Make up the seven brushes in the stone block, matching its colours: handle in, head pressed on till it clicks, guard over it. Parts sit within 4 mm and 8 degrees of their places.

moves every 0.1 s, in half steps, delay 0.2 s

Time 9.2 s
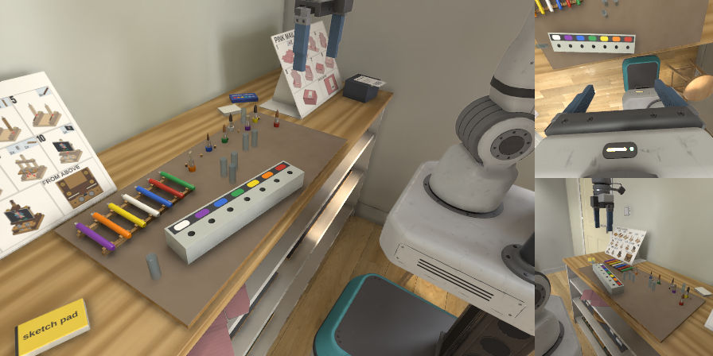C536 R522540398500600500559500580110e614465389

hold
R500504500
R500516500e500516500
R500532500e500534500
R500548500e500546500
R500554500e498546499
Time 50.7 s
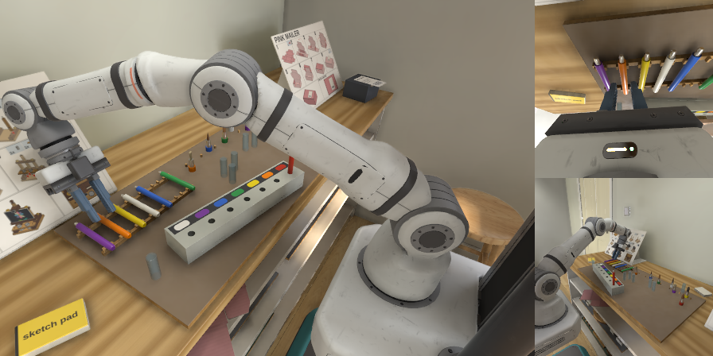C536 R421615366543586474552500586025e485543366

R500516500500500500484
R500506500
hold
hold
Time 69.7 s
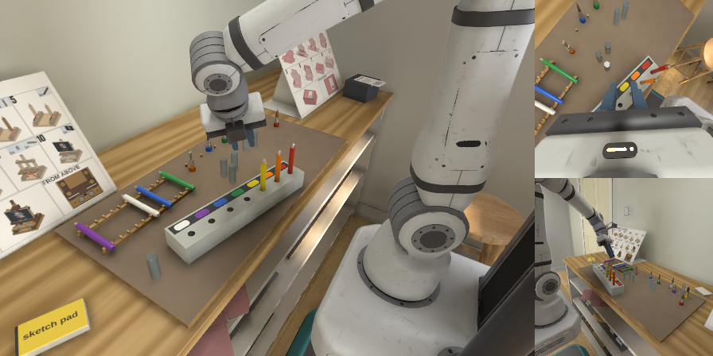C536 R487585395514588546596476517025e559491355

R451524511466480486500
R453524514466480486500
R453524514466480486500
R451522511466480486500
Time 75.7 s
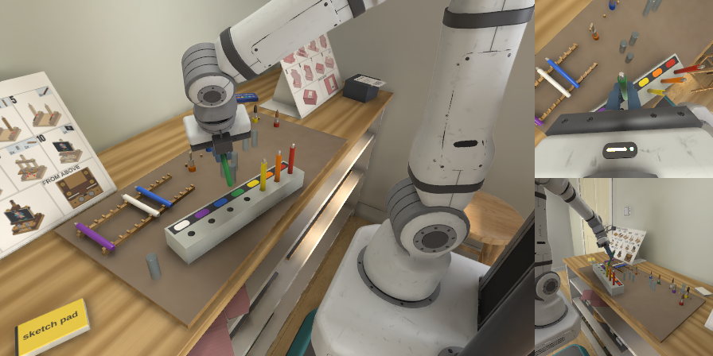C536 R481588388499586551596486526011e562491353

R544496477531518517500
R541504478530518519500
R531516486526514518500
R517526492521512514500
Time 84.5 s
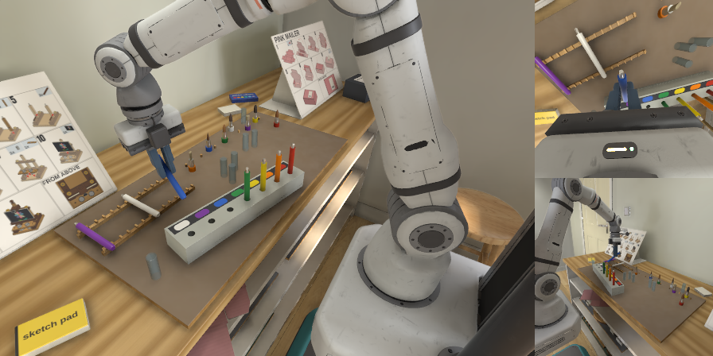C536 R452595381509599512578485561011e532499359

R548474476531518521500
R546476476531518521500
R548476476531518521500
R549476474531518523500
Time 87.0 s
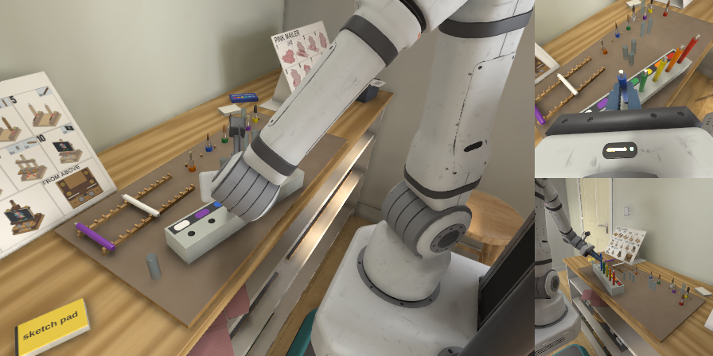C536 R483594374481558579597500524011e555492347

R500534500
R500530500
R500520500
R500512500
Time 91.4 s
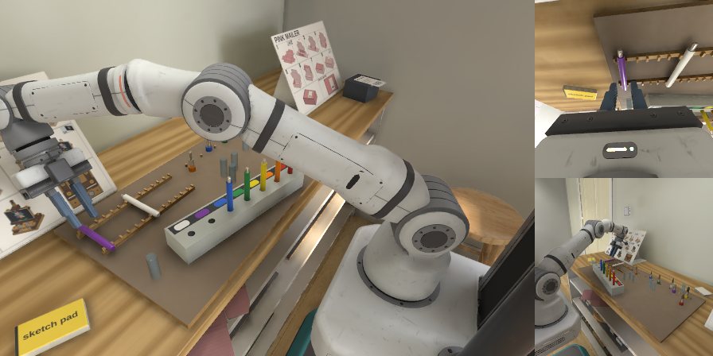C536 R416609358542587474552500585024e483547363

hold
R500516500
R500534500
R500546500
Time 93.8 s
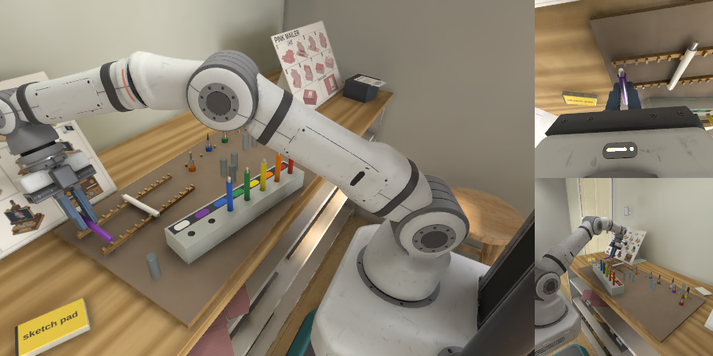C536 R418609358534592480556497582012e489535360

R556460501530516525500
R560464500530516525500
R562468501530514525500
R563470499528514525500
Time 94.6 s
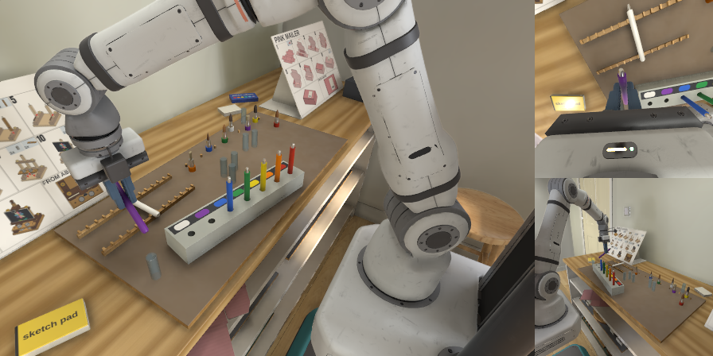C536 R441595358499599516575490565012e528501351

R565478500528516525500
R566478500530516525500
R566478500530516525500
R567480498528516525500
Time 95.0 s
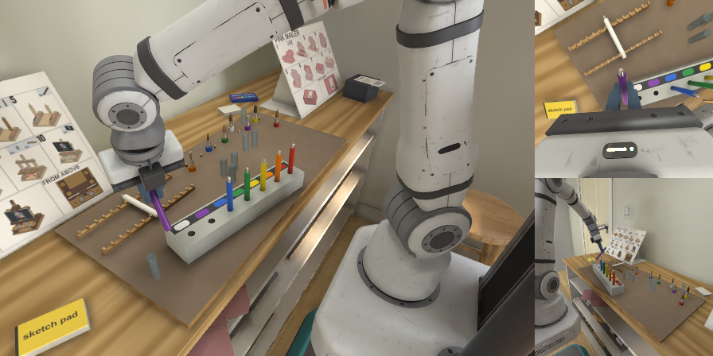C536 R454590358485592536583492555012e546494349

R566484500528516525500
R565488500528516525500
R552500500524514519500
R534512499518510516500
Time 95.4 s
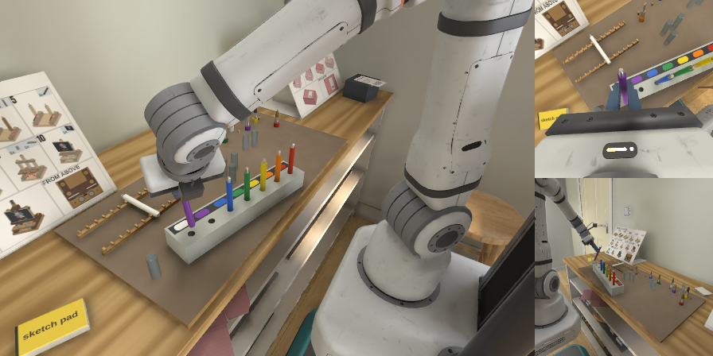C536 R468587358475579556589497545012e558491348

R516514501
hold
R501500502500502500500
hold
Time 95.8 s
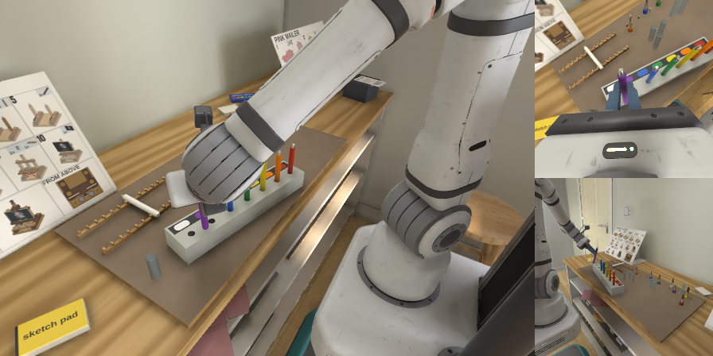C536 R472589358472572563591500541012e559491348

hold
R504504514513500506500
R507508525526500511500
R510510532535500514500
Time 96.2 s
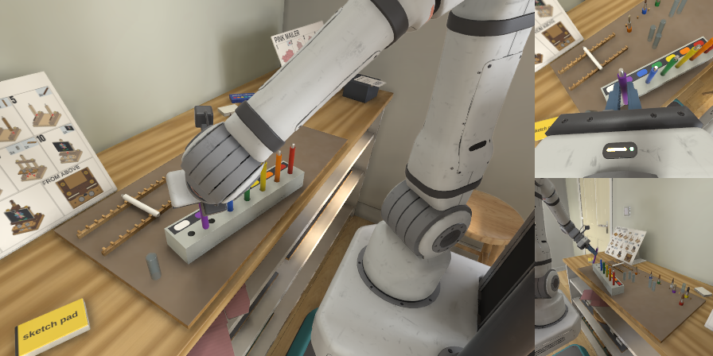C536 R472589359471570565592500540012e559491347

R510510532534500514500
R506514523524500511500
R503516511511500505500
R501520502504500501500
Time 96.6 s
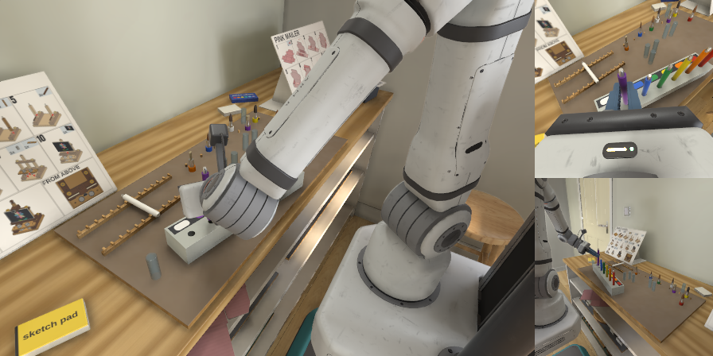C536 R474591365466552578592500540012e553493344

R500524500
R500530500
R499536502
R499534502
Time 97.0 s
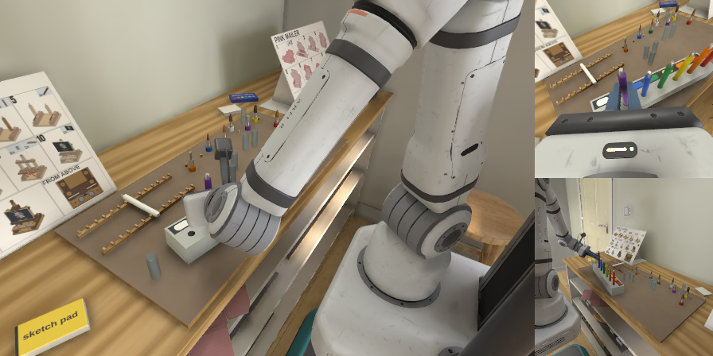C536 R474596365466551579592500540012e548494342

R500530500
R500520500
R499512502
R499504502
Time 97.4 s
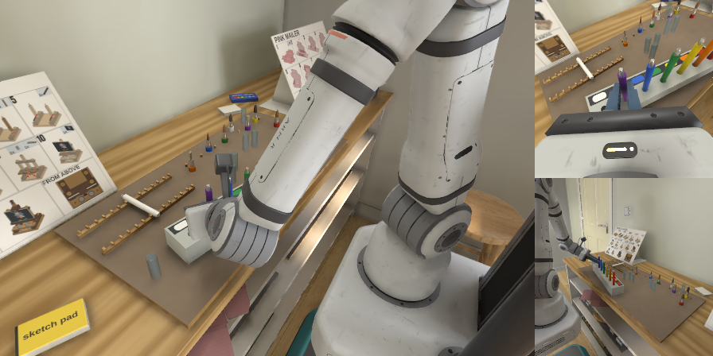C536 R474602365466551579592500540011e543496340

hold
hold
R499500502500500500513
hold
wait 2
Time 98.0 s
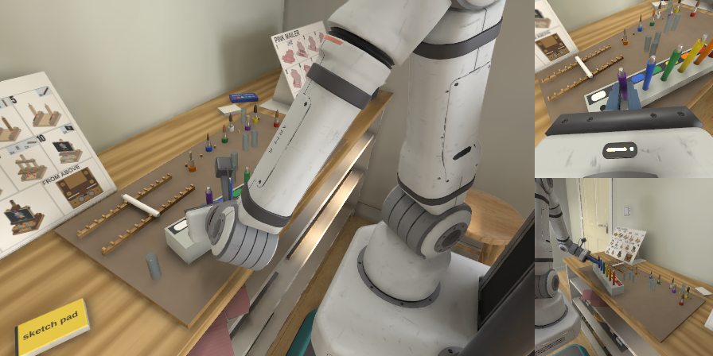C536 R474603365466551579592500540014e543496340

hold
hold
hold
R501472498
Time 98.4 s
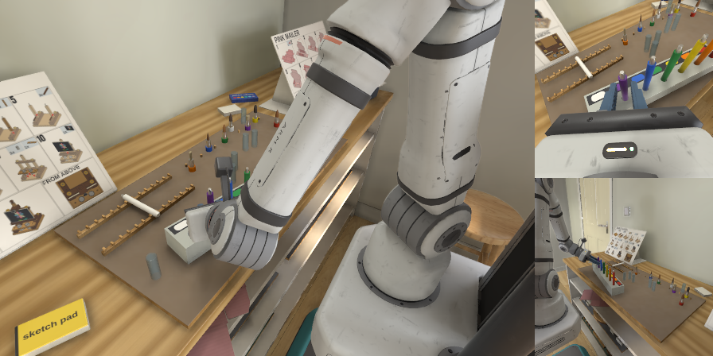C536 R474603365466551579592500540024e543496340

R500444500498498499500
R500432500488496490500
R498438501478492481500
R491446502474490476500
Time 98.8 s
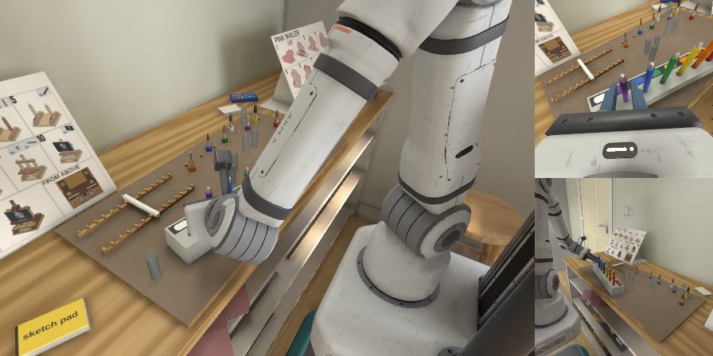C536 R474596365465552578591500541024e552493344

R486450504472490475500
R475460507472490475500
R465470513472490475500
R458490517472488475500
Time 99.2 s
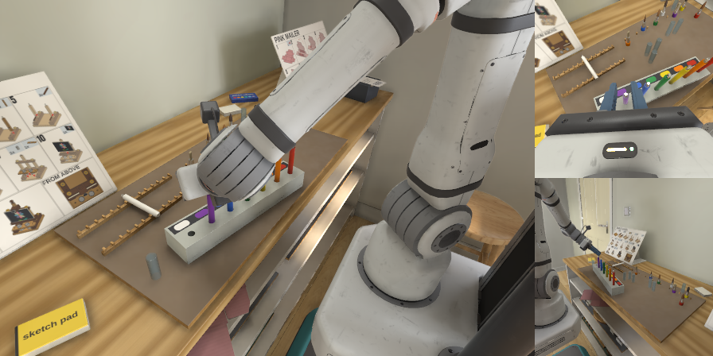C536 R472585365471570565588493547024e564491350

R453506518472488473500
R453518518472488473500
R453522518472490475500
R455524519472490475500
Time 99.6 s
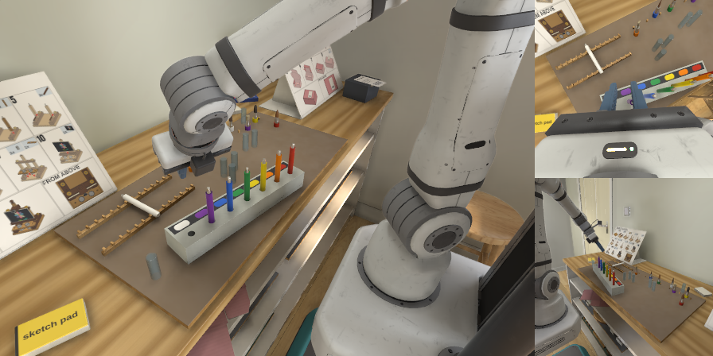C536 R464584369480586547583488555024e557492351

R456524517472488475500
R456524517472488475500
R456522517472488475500
R455522519472490475500
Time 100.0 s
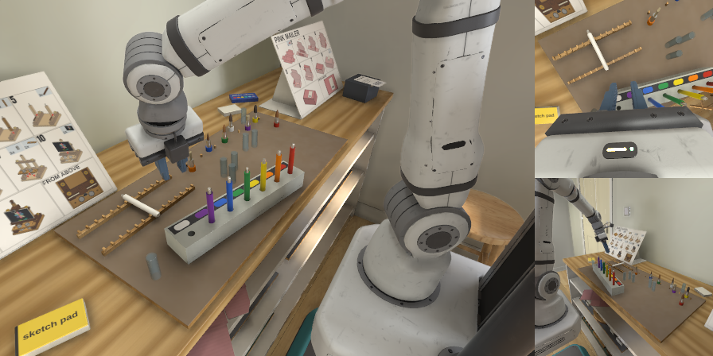C536 R455588372493596528576487564024e542495354

R455522519472490475500
R458522517472490475500
R458524517472488475500
R456524517472488475500
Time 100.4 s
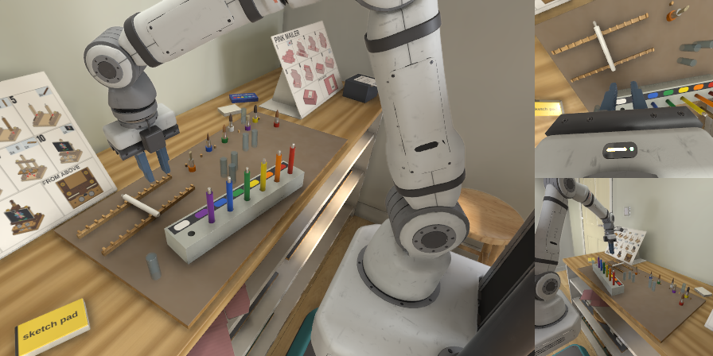C536 R446593376509599509569487571024e525503359

R455524519472490475500
R458526517472490475500
R462530516472490475500
R467538514472490475500
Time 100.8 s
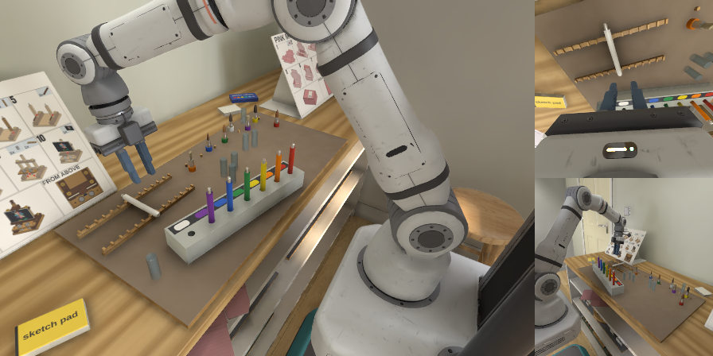C536 R437598379526596491561491579024e507516367

R472542511472490475500
R484544506475490478500
R493538502480492484500
R500524500488496490500
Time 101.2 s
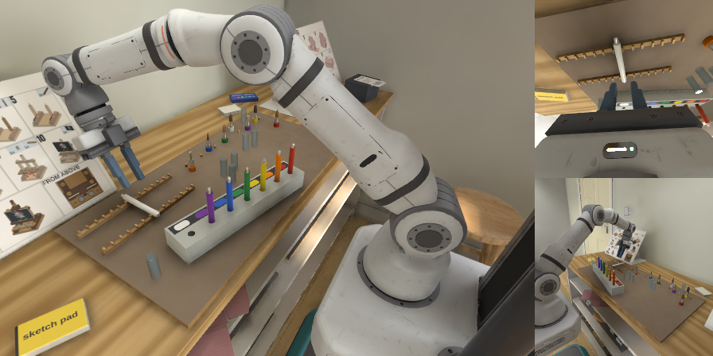C536 R431605382543587475554497584024e492534374

hold
hold
hold
hold
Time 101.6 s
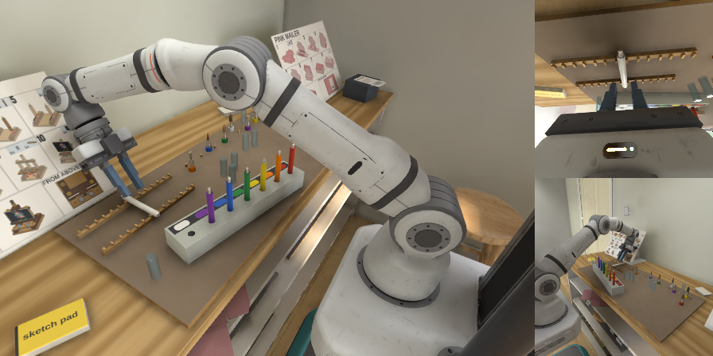C536 R431610382549582470552500586024e489539375

R500518500
R500534500
R500546500
R500542500
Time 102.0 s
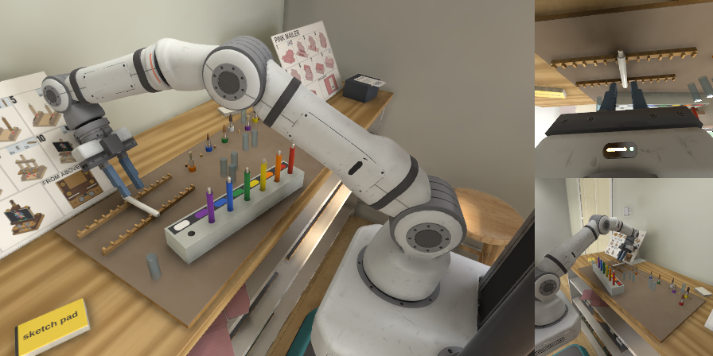C536 R431611382549582470552500585024e489540375

R500530500
R500516500500500500484
R500504500
hold
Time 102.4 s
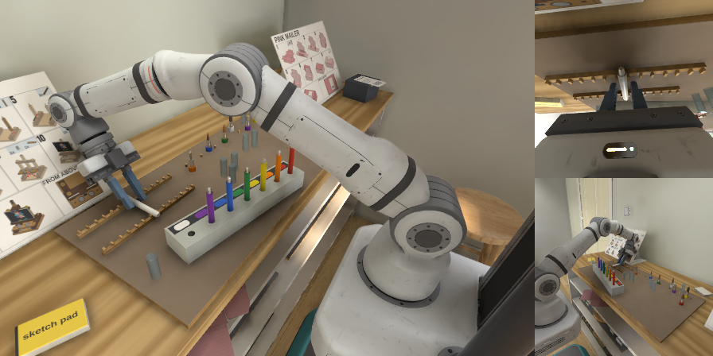C536 R430619382549582470552500585024e487543376

R500500500
hold
hold
hold
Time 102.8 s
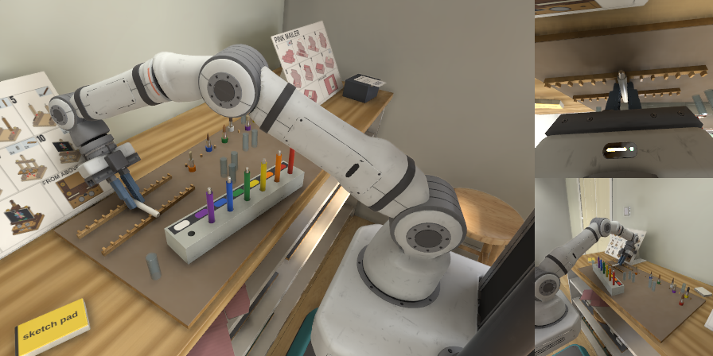C536 R431619382549582470552500585011e487543376

hold
R500476500501500502500
R502452501504500507500
R505436497512502518500
R508440492520504526500
R515444483523504529500
R523450477524504532500
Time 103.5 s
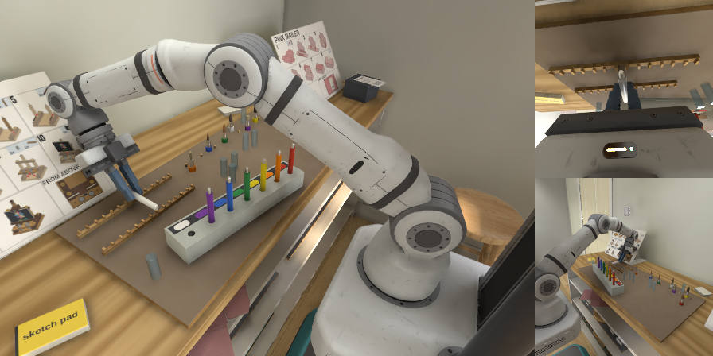C536 R431611382542587474553500585011e494531373

R531458471524504532500
R536464467524504532500
R539470465522504531500
R539476463522504531500
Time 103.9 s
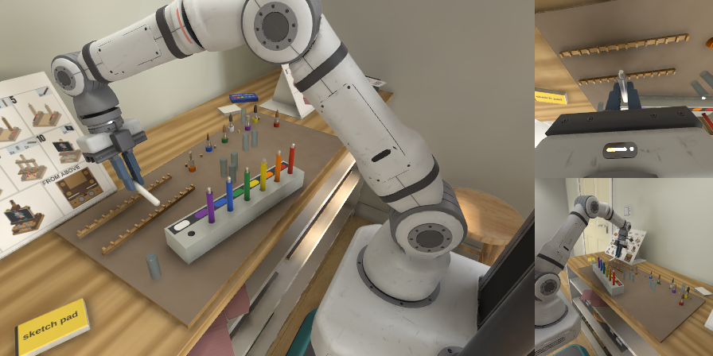C536 R436601377521597488555498583011e512512364

R540476461522504531500
R540476461524504532500
R540476461524504532500
R540478461522504531500
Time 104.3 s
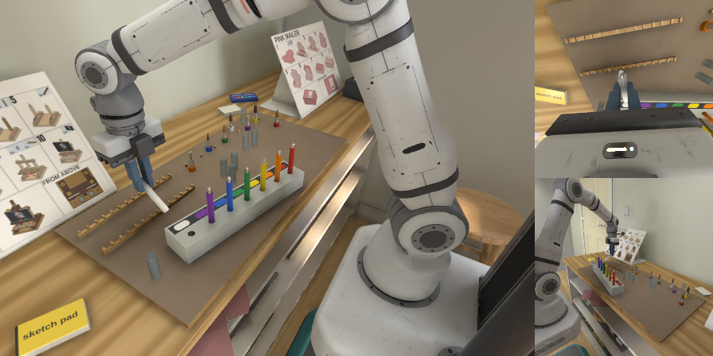C536 R443596370500600504558497581011e531499357

R540478461522504531500
R539478463522504531500
R541476464522504531500
R539476463523504529500
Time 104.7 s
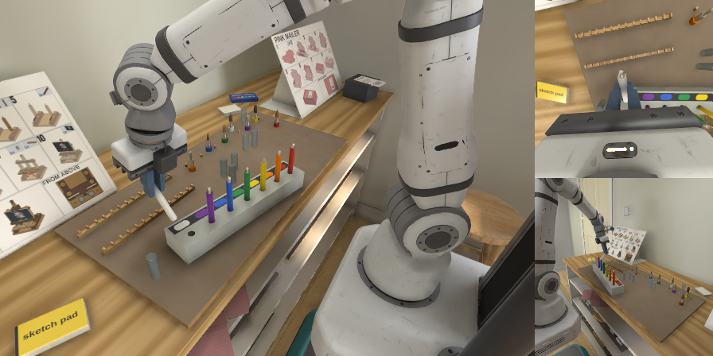C536 R451592362478595520561497579011e550493352

R539478463523504529500
R537480465521504529500
R538486467521504529500
R536492469520506526500
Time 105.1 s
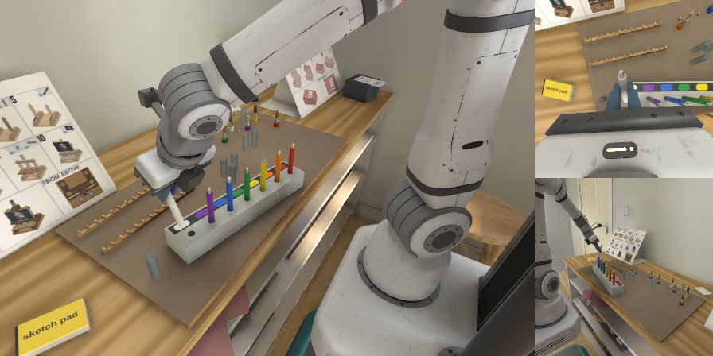C536 R459587355460584535563498577011e564491350

R526506474516504523500
R515516483512502518500
R506516493507502510500
hold
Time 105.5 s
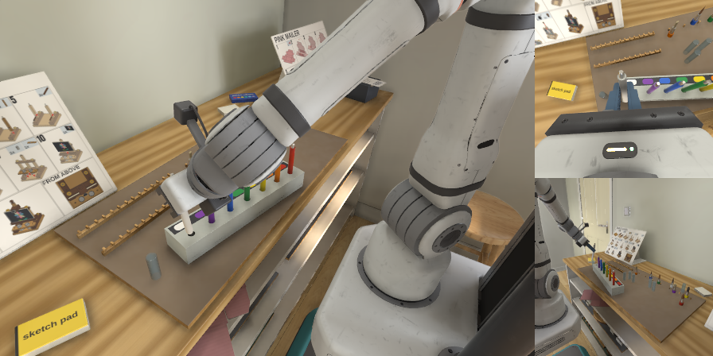C536 R466587349447571546566500575011e567491350

hold
hold
hold
R498506514505500505500
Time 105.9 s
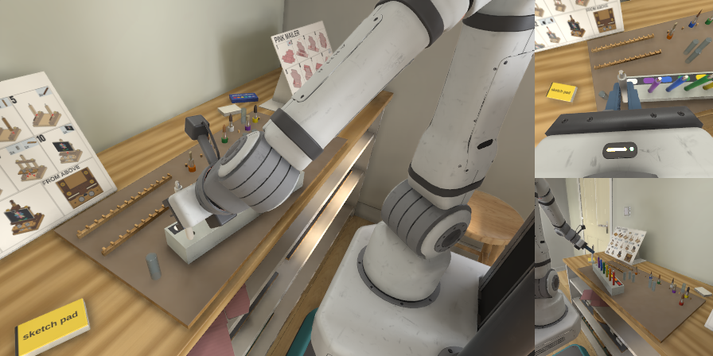C536 R466588348445568548566500575011e566491350

R499510527509500511500
R499514533513500514500
R498514531513500514500
R498516522509500511500
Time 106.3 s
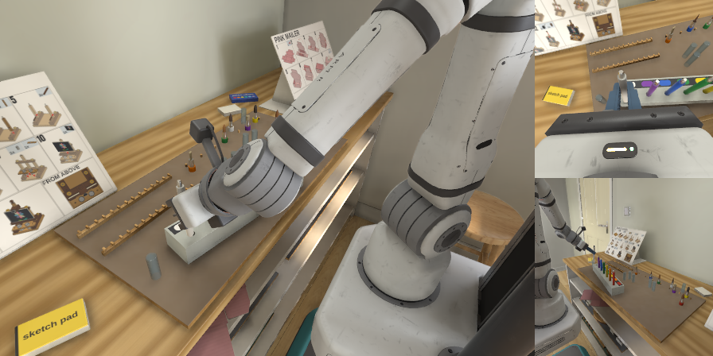C536 R466590352442563552566500575011e564491349

R499518512
R501520504
R500524500
R500530500
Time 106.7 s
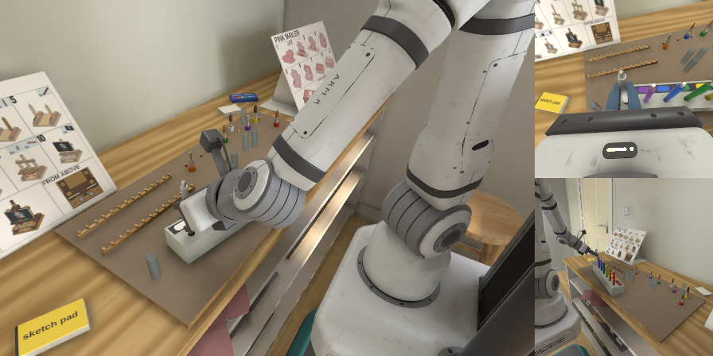C536 R466594355439557554566500575011e560491348

R500536500
R500534500
R500528500
R500520500
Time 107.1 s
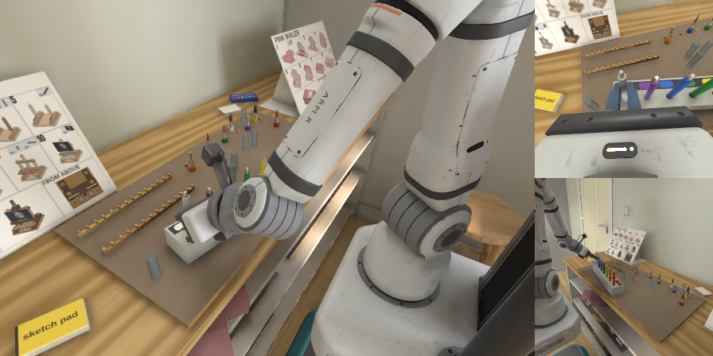C536 R466600355439558554566500575011e554492345

R500514500
hold
hold
R500500500500500500513
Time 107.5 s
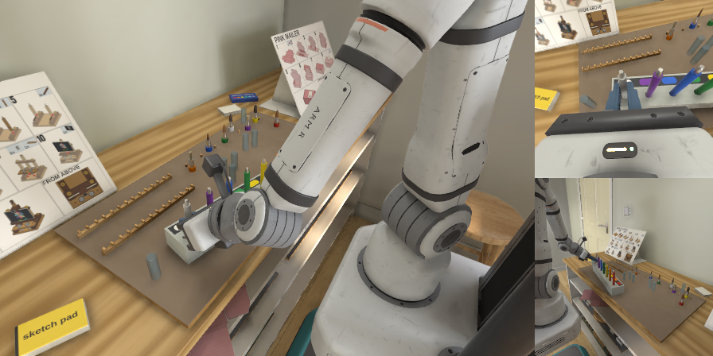C536 R466603355439557554566500575011e552493344

hold
hold
hold
hold
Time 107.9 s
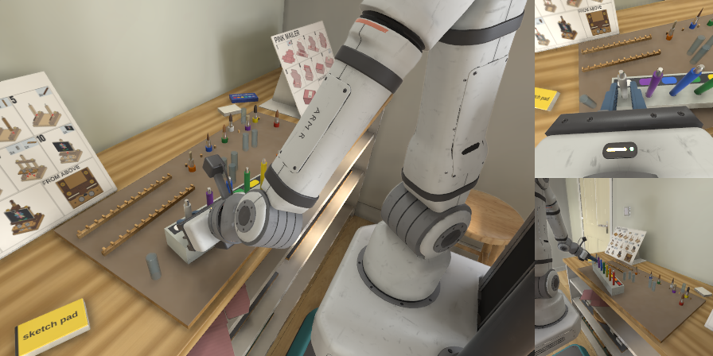C536 R466603355438557554566500575024e552493344

hold
hold
R500470500
R500440500499500498500
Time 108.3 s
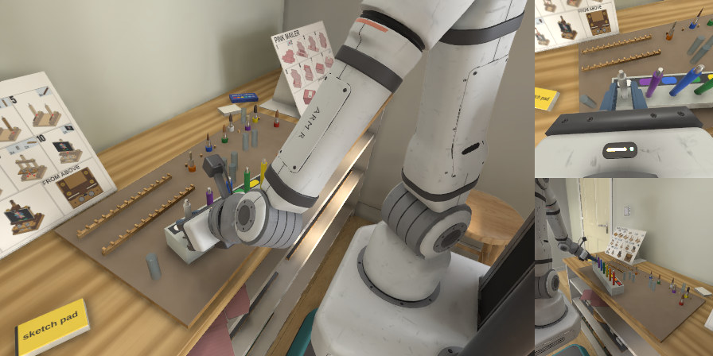C536 R466603355439557554566500575024e552493344

R500422500494498492500
R499426502489498487500
R497430510486498484500
R498436522485498481500
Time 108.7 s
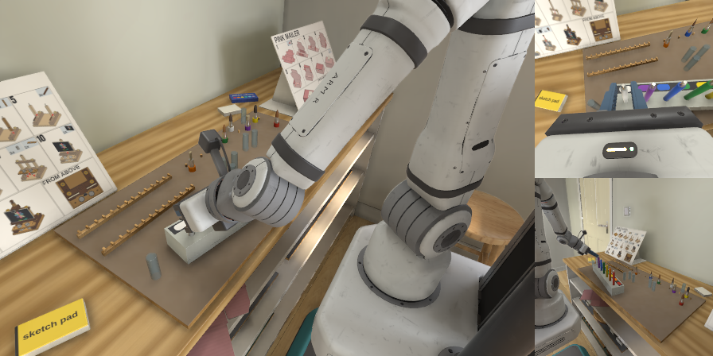C536 R466590355441562551566500576024e565491350

R491460545485498481500
R485486568483498479500
R483508581483498479500
R483518582483498479500
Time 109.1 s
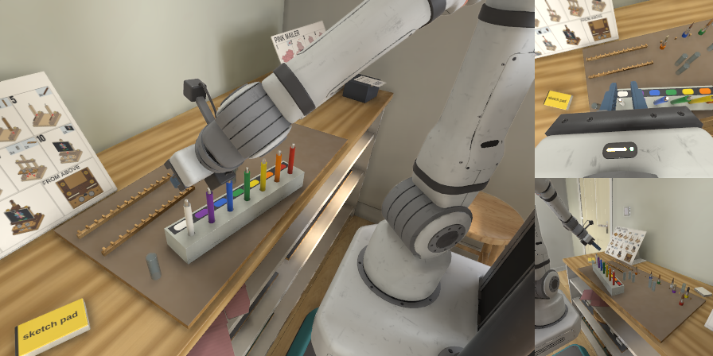C536 R464581363449575543565500576024e573490353

R485524581483498479500
R483526581483498479500
R485526583484498477500
R484526587484498477500
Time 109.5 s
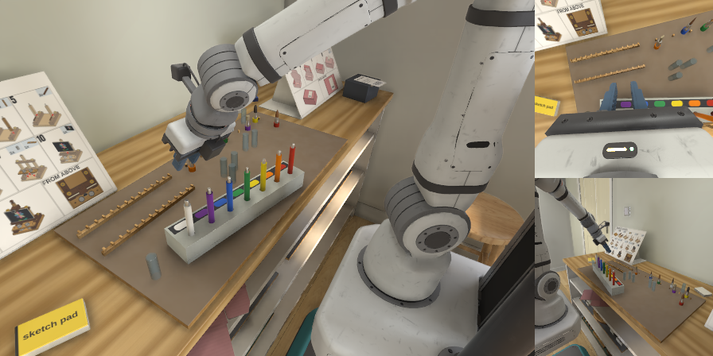C536 R461585380461586533564500577024e566491353

R482530595480496474500
R480530600478496473500
R479532602478496473500
R479532602480498474500
